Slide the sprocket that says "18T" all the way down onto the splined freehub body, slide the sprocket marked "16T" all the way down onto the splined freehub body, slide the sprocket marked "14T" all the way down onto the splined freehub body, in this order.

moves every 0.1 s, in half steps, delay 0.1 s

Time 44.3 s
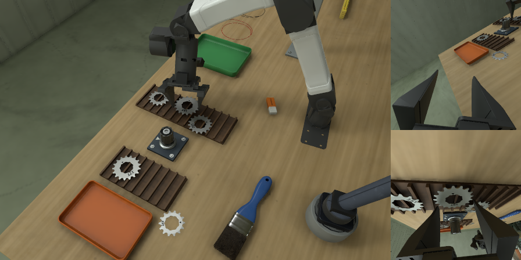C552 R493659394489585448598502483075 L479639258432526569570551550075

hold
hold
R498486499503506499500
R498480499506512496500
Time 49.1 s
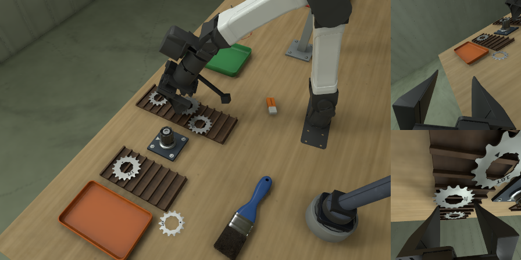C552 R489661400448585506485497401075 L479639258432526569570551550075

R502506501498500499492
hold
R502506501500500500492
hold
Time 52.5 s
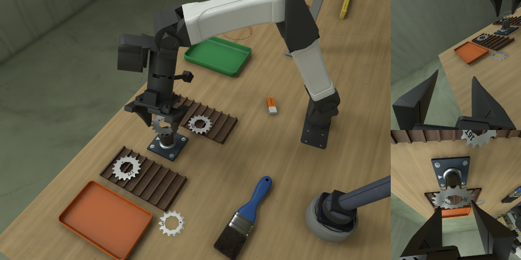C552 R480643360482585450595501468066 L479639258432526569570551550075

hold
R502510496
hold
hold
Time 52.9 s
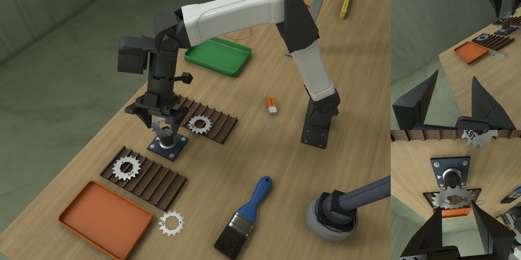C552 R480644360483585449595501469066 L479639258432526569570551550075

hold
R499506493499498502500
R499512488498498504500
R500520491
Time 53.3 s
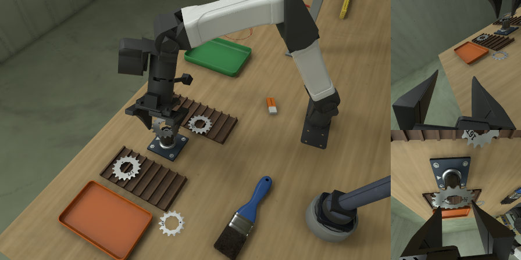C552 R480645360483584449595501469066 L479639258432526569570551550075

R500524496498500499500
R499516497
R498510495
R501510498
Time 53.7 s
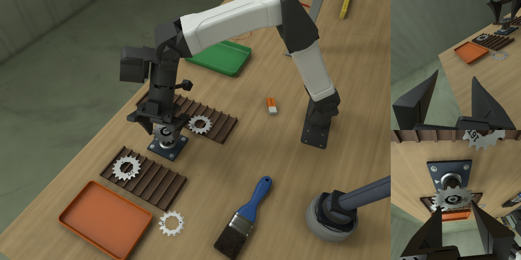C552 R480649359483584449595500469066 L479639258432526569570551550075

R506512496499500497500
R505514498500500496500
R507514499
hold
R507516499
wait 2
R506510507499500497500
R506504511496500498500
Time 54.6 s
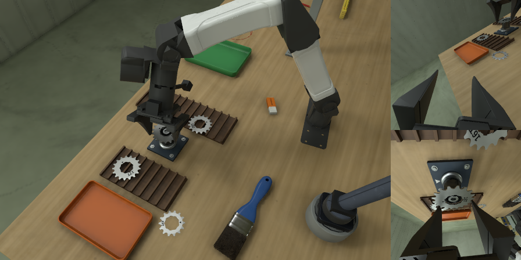C552 R480649359482584449595501469066 L479639258432526569570551550075

R507506508
R506508505497500497500
R502510505497500497500
R498510505496500498500
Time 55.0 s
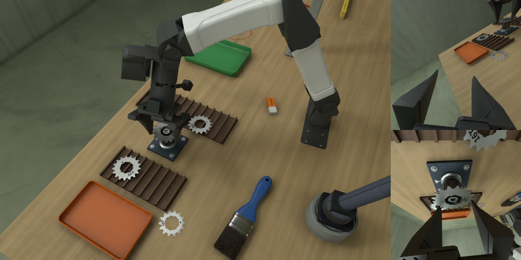C552 R480649360483583447595501470066 L479639258432526569570551550075

R503510503502502496500
R509510500506502496500
R504512502508502497500
R498514504507500499500
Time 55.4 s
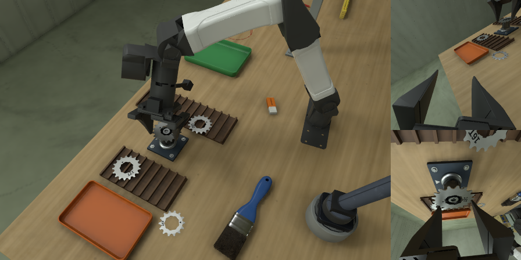C552 R481649360482583447595501469066 L479639258432526569570551550075

R502510505503500497500
R508506506497500497500
R501508503495500498500
R495510502
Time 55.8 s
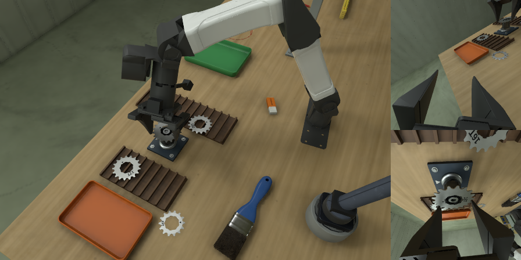C552 R480649360482583447595501469066 L479639258432526569570551550075

R502510501
R512510499504500495500
R505514502508500497500
R498516504509498500500
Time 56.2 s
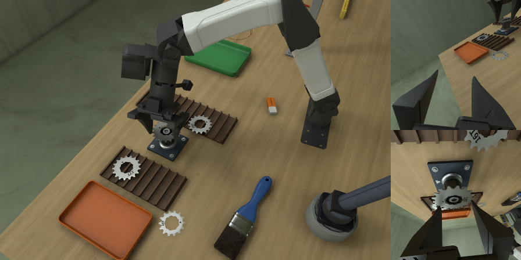C552 R480649360482583447595501469066 L479639258432526569570551550075

R500512504505500498500
R502508505499502497500
hold
R504510502
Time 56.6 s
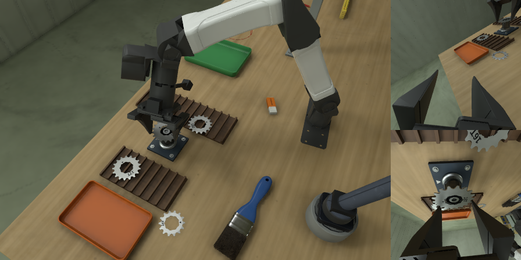C552 R480649360482583448595501469066 L479639258432526569570551550075

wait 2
R505506498502500496500
R504504495503500497500
R500506500503500497500
R497512501503500497500
R504514500504498495500
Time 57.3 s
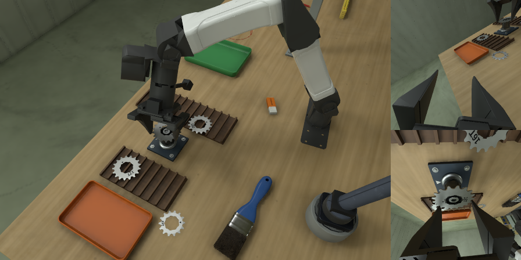C552 R480649360483584449595501469066 L479639258432526569570551550075

R511514500507498494500
R505508502503500497500
R498504504498502499500
R505506502495502498500
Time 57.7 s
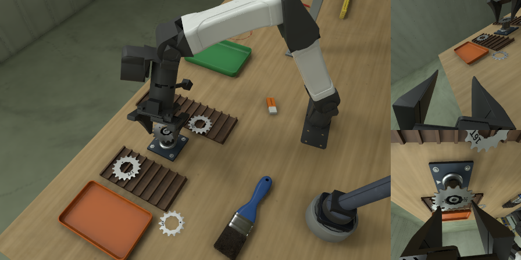C552 R480649360482584449595502469066 L479639258432526569570551550075

R512508499495500496500
R507510499500498496500
R500514500505498498500
R506512501506500496500
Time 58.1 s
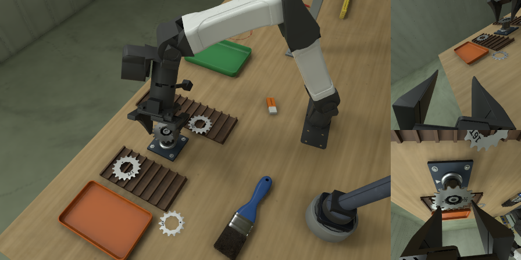C552 R480649359482583448595501470066 L479639258432526569570551550075

R513508501507502494500
R507506503502502496500
R499504506496504498500
R505504502495500498500
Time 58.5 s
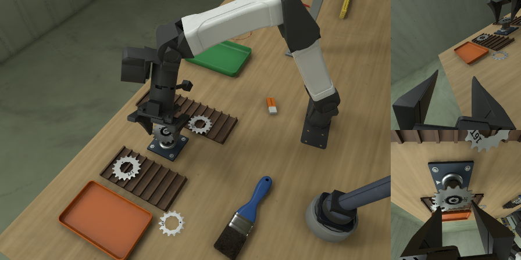C552 R480650360482584449595502469066 L479639258432526569570551550075

R511502500495498496500
R512508499498500495500
R510514498502502495500
hold
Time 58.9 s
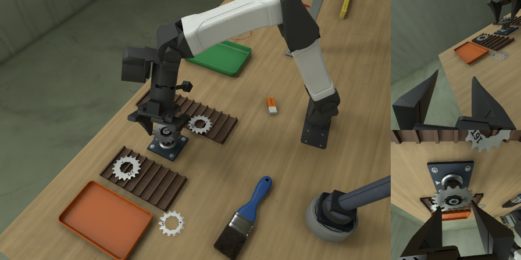C552 R480650359482583448595501470066 L479639258432526569570551550075

R507508503502500495500
hold
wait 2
R507512503500500496500
R504518506499500497500
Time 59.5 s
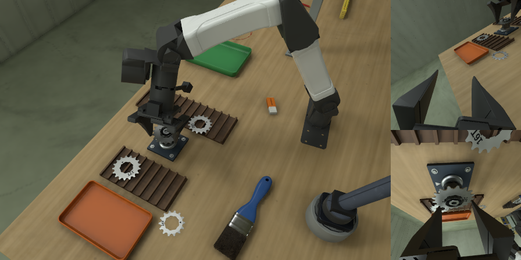C552 R480651360483584448595501470066 L479639258432526569570551550075

R505524504
R505528502502502496500
R504530502501502498500
R502528505501500498500
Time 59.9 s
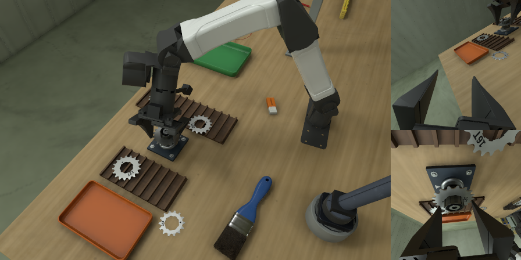C552 R480654360483583448595501470066 L479639258432526569570551550075

R503526503
R503520503502502496500
R504514502501502498500
R504510502500500500500
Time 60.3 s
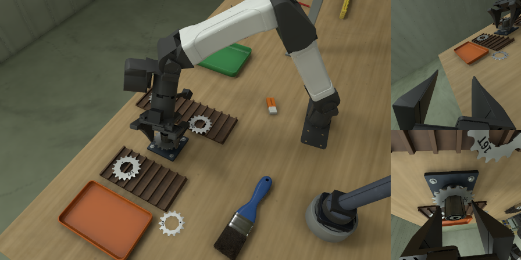C552 R480658360483584448595501469066 L479639258432526569570551550075

hold
hold
R504510502499498497510
R502506501
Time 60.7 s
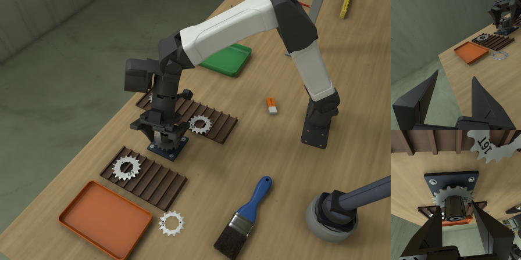C552 R480658360482583448595501469066 L479639258432526569570551550075

R500500500500500500500
R496494500
R496494505
R497494503
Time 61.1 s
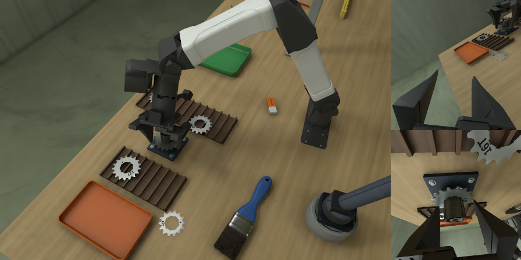C552 R480658360483583447595501470075 L479639258432526569570551550075

hold
hold
R497478501499500502500
R497458501
R497440501500500504500
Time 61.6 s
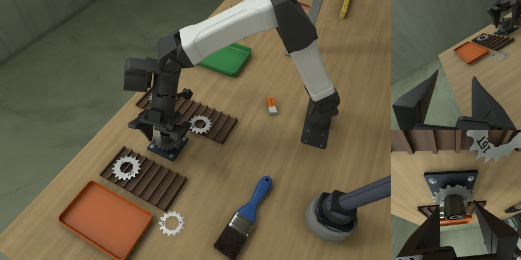C552 R480656360483583447595501470075 L479639258432526569570551550075

R497432501501502503500
R502438505503512497500
R507452508507522490500
R513474510509530484500
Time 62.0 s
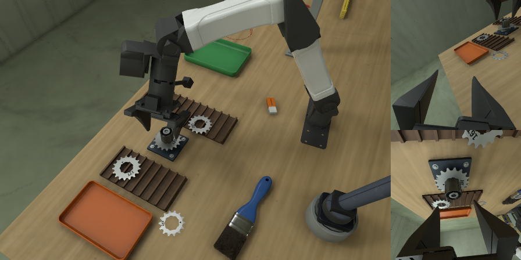C552 R481645360481585450593499463075 L479639258432526569570551550075

R513486510508534482500
R513488510509536484500
R511486509508536486500
R513490510508536488500
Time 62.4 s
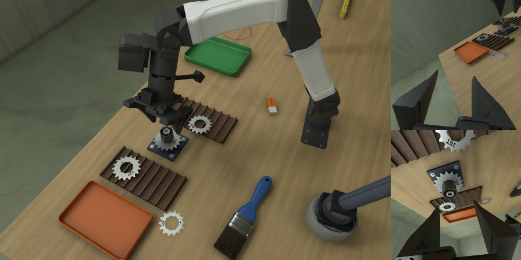C552 R483642362480589459583493445075 L479639258432526569570551550075

R514492513508536488500
R516494514508536488500
R518496513508538488500
R517496512509538491500
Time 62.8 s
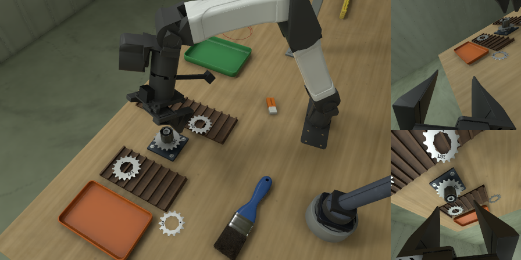C552 R485642365479593468566489425075 L479639258432526569570551550075

R517498512509536491500
R514498513508536493500
R514498513507538494500
R515498511507538494500
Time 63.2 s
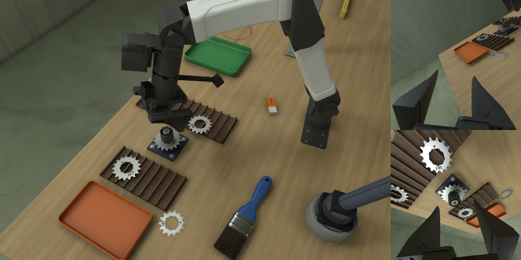C552 R488642367478595479544490411075 L479639258432526569570551550075

R515500511509538495500
R515502511508538497500
R517502512507538499500
R516502514507538499500
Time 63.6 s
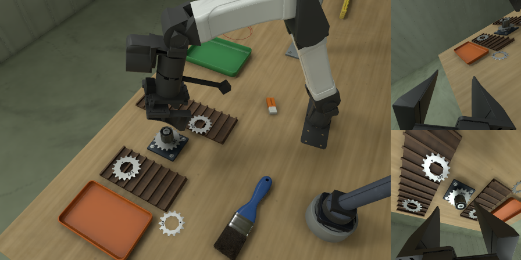C552 R491643369477597489519494402075 L479639258432526569570551550075

R514502513506540501500
R513504510506538501500
R514504513507538503500
R511504514507538503500
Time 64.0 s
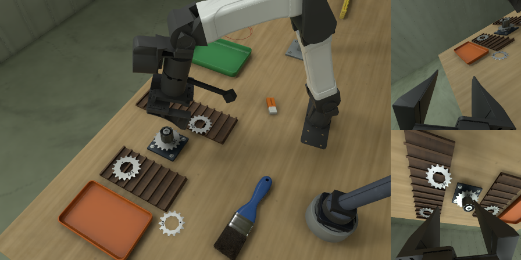C552 R494644372477597500493498400075 L479639258432526569570551550075

R514506513506540505500
R513506510506538507500
R514506513507538508500
R512506512507538508500
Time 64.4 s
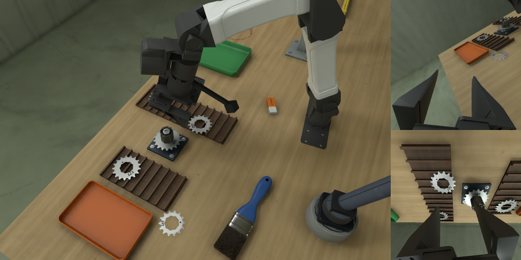C552 R497646375476596510467502406075 L479639258432526569570551550075

R512508512507538508500
R511510514507538510500
R511510514506538511500
R512512512505538513500
